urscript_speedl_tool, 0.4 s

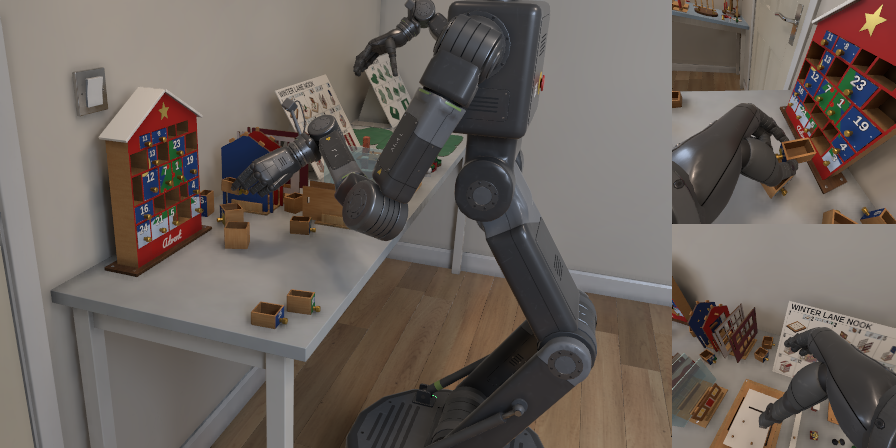R 123 250 1927, -17 86 -47, -94 0 35, 96, tips 15 -12 123, 21 106 124, 4 106 125, -13 107 122, -28 104 102. L -201 438 1389, -70 63 33, 43 0 90, 13, tips 15 -26 124, 16 -63 126, 7 -44 65, -10 -41 57, -22 -41 52. Base. Camera 587, 1 35 94, 100 -3 0

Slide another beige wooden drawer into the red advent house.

speedl(in_tool([0.000, 0.000, 0.000, 0.00, 0.00, 0.00]), a=5) # right
rq_move(0) # right
set_thumb([0.000, 0.000, 0.000]) # right
set_index([0.000, 0.000, 0.000]) # right
set_middle([0.000, 0.000, 0.000]) # right
set_ring([0.000, 0.000, 0.000]) # right
set_little([0.000, 0.000, 0.000]) # right
speedl(in_tool([0.214, -0.130, -0.082, -0.10, 0.15, 0.08]), a=5) # left
rq_move(255) # left
set_thumb([0.000, 0.000, 0.000]) # left
set_index([0.000, 0.000, 0.000]) # left
set_middle([0.000, -0.003, -0.002]) # left
set_ring([0.000, 0.000, 0.000]) # left
set_little([0.000, 0.000, 0.000]) # left
set_base([0.000, 0.000, 0.000])
